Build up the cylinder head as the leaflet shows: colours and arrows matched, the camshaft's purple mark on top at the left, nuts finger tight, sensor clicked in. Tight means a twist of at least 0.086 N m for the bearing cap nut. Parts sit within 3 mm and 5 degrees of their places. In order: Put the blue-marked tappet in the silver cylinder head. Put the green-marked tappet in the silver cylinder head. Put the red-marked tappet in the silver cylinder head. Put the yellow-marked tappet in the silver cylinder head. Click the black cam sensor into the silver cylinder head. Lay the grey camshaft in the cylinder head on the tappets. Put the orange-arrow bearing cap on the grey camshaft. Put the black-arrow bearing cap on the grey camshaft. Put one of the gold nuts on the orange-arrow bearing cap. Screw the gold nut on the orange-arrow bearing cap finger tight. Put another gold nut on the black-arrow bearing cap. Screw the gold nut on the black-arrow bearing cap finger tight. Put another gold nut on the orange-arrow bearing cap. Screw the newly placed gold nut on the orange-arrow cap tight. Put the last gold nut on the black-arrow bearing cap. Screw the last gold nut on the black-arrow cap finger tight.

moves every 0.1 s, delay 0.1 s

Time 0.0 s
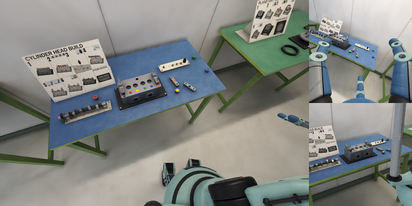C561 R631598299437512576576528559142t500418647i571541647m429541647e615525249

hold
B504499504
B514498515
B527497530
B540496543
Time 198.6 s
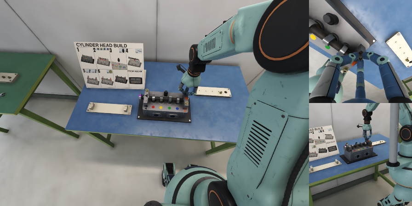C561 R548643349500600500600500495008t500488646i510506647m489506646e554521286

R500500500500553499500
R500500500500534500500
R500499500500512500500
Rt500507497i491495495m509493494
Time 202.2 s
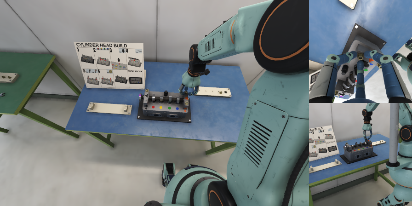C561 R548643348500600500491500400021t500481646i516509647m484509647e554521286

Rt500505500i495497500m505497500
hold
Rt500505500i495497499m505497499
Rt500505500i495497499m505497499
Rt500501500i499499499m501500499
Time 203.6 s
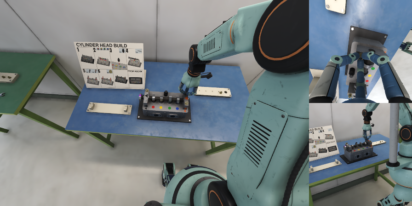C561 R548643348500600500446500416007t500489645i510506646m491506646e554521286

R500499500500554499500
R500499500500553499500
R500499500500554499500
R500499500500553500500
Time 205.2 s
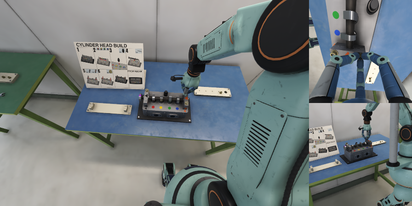C561 R548644349500600500554500584007t500488645i509506646m490505646e554521286

R499499500500553499500
R499499500500553500500
R499499500500550500500
R499499500500545499500
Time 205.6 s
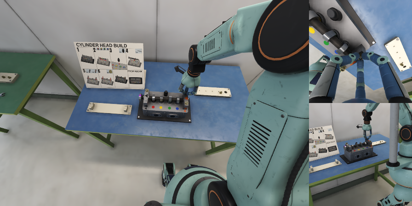C561 R548644348500600500598500520007t500489645i510506646m490505646e554521286

R499499500500537499500
R499499500501530500500
R500499500501524500500
R500499500500518500500
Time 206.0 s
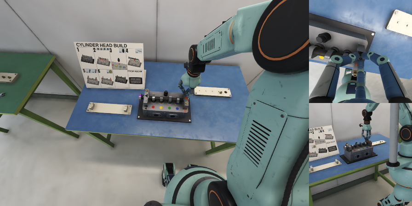C561 R548644348500600500591500458007t500489645i511505646m491507646e554521286

R499499501500515500500i474488481m523484482
R500499501500512500500
R500499500500510500500i473489481m522482482
R500499501500509500500
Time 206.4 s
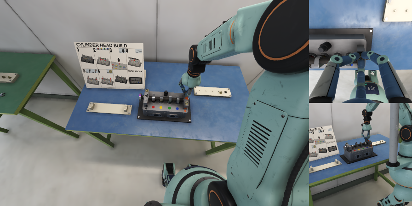C560 R548644348500600500580500440007t500488645i511504646m492507646e554521286

R500499501500508500500
R500499500500507500500
R500499501500507500500i473490481m521481482
R500499501500507500500
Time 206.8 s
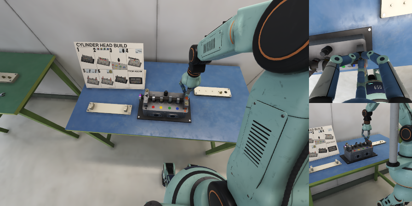C561 R548644348500600500573500431007t500488645i511504646m492507646e554521286

R500499501500507500500
R500499501500506500500
R500499500500505500500i472491481m520480482
R500499500500505500500
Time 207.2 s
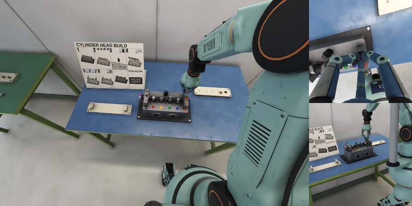C560 R548644348500600500567500425007t500488645i511504646m492507646e554521286

R500499501500504500500
Ri471492481
hold
Rm519479482
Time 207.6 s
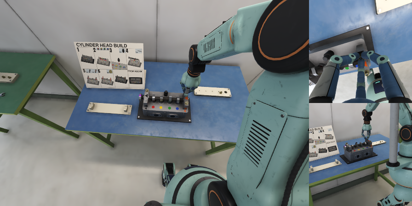C560 R548644348500600500563500422007t500488645i511504646m492507646e554521286

hold
Rt500510495i485495492m511490492
R500498500t500501500i500499500m501500500
R500495500t500498500i502501500m498501500
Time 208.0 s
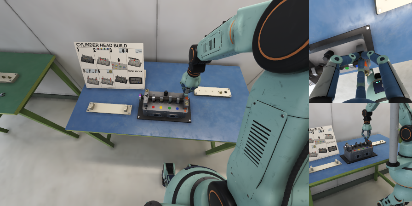C560 R548644348500600500563500422008t500488645i512504646m491507646e554521286

R500492500t500496500i503502500m497501500
R500492500t500494499i504504499m494502499
R500496500t500495500i504504500m494502500
Rt500497501m495501501
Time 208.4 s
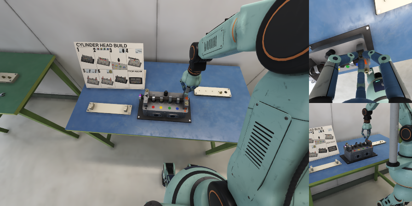C561 R548641348500600500563500422016t500484646i515506646m488509646e554520285

Ri501502500
Ri500501500
R506497501500491500500t500499500m499500500
R516491505500475500500
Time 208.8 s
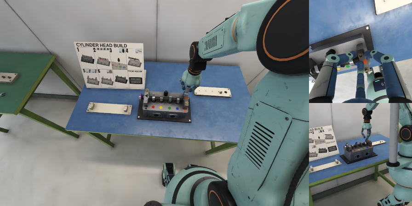C561 R549640349500600500567500425023t500481647i517510646m483510647e555520285

R526492508500463500500
R534500510500457501500
R538506512500455501500
R539509513500454500500
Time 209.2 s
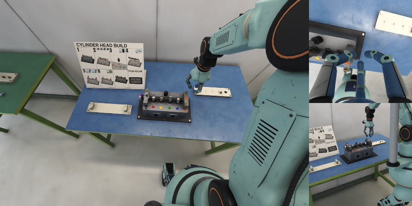C560 R561639352500600500595500469024t500480646i517510646m483510647e558520285

R538510512500454500500
R539511512500454500500
R539512512501454500500
R538513511501455500500
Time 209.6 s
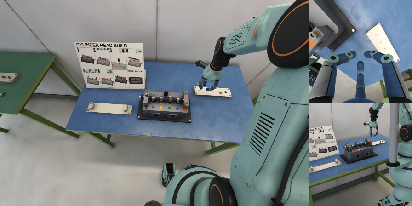C561 R580644358500600500589500545024t500480646i517510646m483510647e567527293

R537514511500455500500
R538514512500454500500
R537514512500454501500
R537515511500454501500
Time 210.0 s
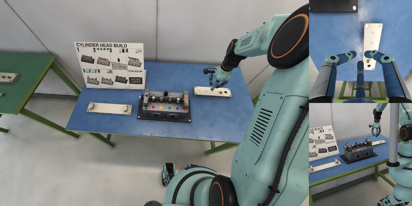C561 R596650364499600499540501592024t500480646i517510646m483510647e576535299

R537516511501454500500
R537516512501453500500
R534517511501455500500
R532518510501454500500
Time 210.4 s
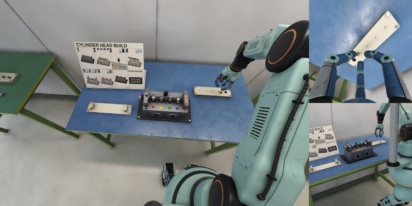C561 R612657369499600500473500596024t500480646i517510646m483510647e585545304

R523514507501465500500
R510507503501483499500
R501501501500495499500
hold
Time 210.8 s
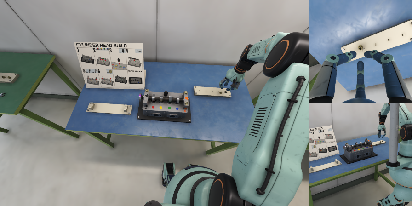C561 R618661371500600500443500582024t500480646i517510646m483510647e588550306

hold
hold
R500510499
R500521498
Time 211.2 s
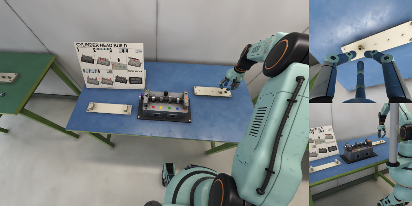C560 R618663371500600500443500582024t500480646i517510646m483510647e588551306

R500525499
R500524500501499500500
R500520499
R500515499
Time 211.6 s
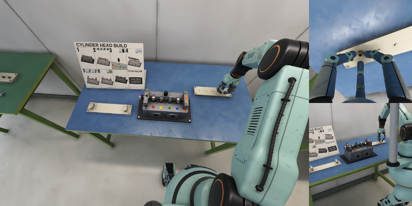C561 R618673370500600500442500582024t500480646i517510646m483510647e589557308

R500508500
hold
hold
Rt500505500i496498500m504498500
hold
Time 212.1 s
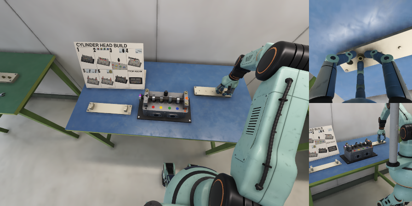C561 R618675370500600500442500582024t500480646i517510646m483510646e590558309

Rt500505500i496498500m504498500
Rt500505500i496498500m504498500
Rt500505500i496498500m504498500
Rt500505500i496498500m504497500
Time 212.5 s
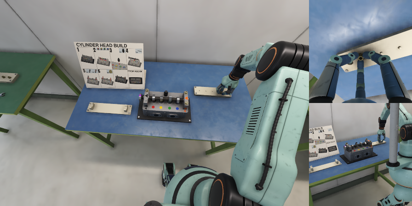C561 R618675370500600500442500582012t500487647i513507647m488507647e590558309

Rt500502499i497498499m503498499
Rt500504497i493496496m507496496
Rt500508495i489493493m511494493
hold
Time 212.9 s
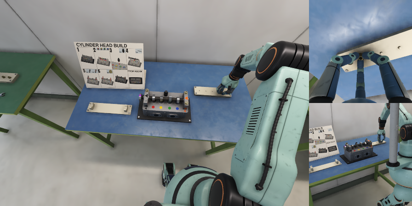C561 R618675370500600500442500582009t500488646i511507647m489506647e590558309

R499498501500499500500
R495488504500494500500
R487477508500487500500
R472474509500479500500
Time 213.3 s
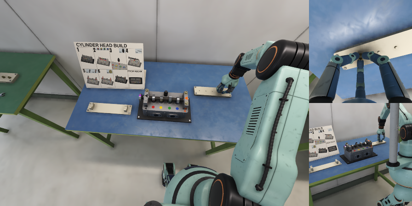C561 R615670372500600500435500576008t500488646i511506646m489506646e587555308

R458476508499472500500
R450477506500469500500
R449479502500469501500
R449481499500469501500
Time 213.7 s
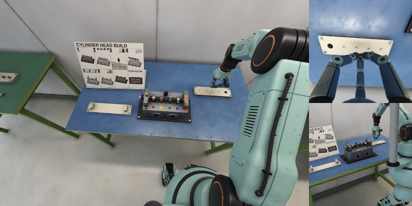C561 R595660374500600500408500540008t500488646i511506646m489506646e576546307

R449482497500469501500
R448482495499469500500
R448483493499469500500
R447483492500469501500
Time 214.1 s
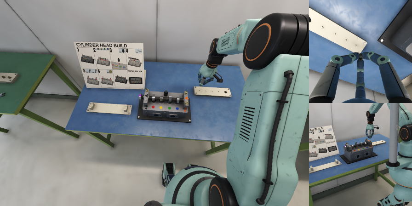C561 R572652372501600500400501493008t500488646i511506646m489506646e565538303

R449484491500470501500
R449484489499469501500
R449485487499469501500
R449486486500469501500
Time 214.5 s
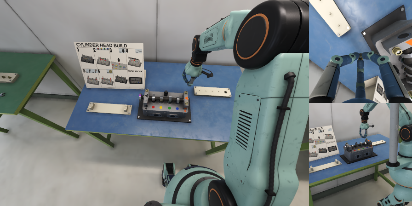C561 R550645367500600500414500449008t500488646i511506646m489506646e554531297

R449486484500469501500
R449486483499469500500
R450487482499469500500
R451488479499469501500
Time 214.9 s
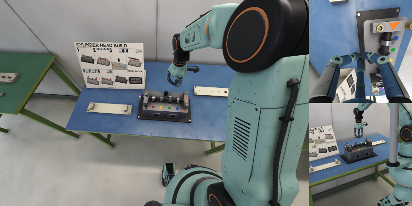C561 R530640360501600500443501418008t500488646i511506646m489506646e547527293

R452488478500470501500
R452489476500470501500
R453490475499469501500i491493494
R455493472499469501500
